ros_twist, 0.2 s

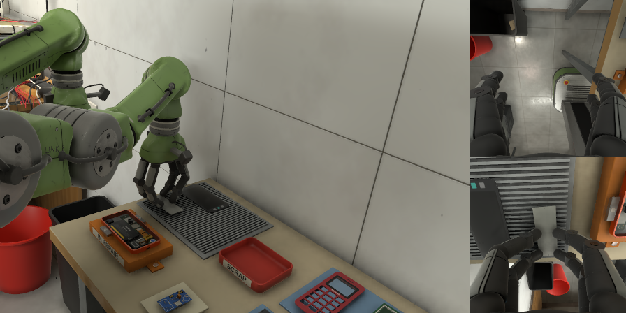R 534 114 767, -1 0 -100, -100 1 1, 15, tips 18 -16 146, 18 15 146, -18 17 147, -18 -16 147. L 422 300 826, 0 0 -100, 0 -100 0, 126, tips 18 74 147, 18 -74 147, -18 -74 147, -18 74 147. Base. Camera 103 -520 1205, 65 65 -40, 73 -67 10

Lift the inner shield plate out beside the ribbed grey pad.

right_twist: {linear: {x: -0.005, y: 0.001, z: -0.008}, angular: {x: -0.02, y: 0.01, z: 0.01}}
right_gripper: {position: 0.000}
right_thumb: {thumb_x: 0.000, thumb_y: 0.000, thumb_z: 0.000}
right_index: {index_x: 0.000, index_y: 0.000, index_z: 0.000}
right_middle: {middle_x: 0.000, middle_y: 0.000, middle_z: 0.000}
right_ring: {ring_x: 0.000, ring_y: 0.000, ring_z: 0.000}
left_twist: {linear: {x: 0.000, y: 0.000, z: 0.000}, angular: {x: 0.00, y: 0.00, z: 0.00}}
left_gripper: {position: 0.126}
left_thumb: {thumb_x: 0.000, thumb_y: 0.000, thumb_z: 0.000}
left_index: {index_x: 0.000, index_y: 0.000, index_z: 0.000}
left_middle: {middle_x: 0.000, middle_y: 0.000, middle_z: 0.000}
left_ring: {ring_x: 0.000, ring_y: 0.000, ring_z: 0.000}
cmd_vel: {linear: {x: 0.000, y: 0.000}, angular: {z: 0.00}}
